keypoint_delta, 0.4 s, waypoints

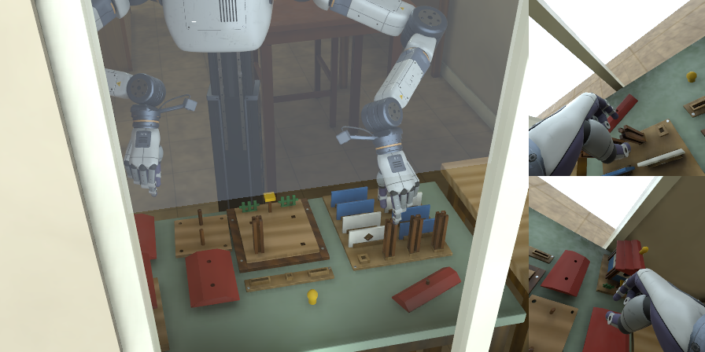R -287 865 1203, 0 100 0, -7 0 -100, 11, tips 15 28 125, 15 65 125, 6 43 74, -10 40 66, -21 39 59. L 252 926 1161, -1 100 0, -29 0 96, 30, tips 15 -15 125, 15 -78 125, 6 -43 75, -10 -40 66, -22 -39 59. Base. Camera 1066, -2 57 82, 100 4 0

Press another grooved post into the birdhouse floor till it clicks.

R500500500500501496500501505t500500500i500500500m500500500r500500500l500500499 L507507499504501497501501506t500500500i500500500m500500500r500500500l500500500 B500500500
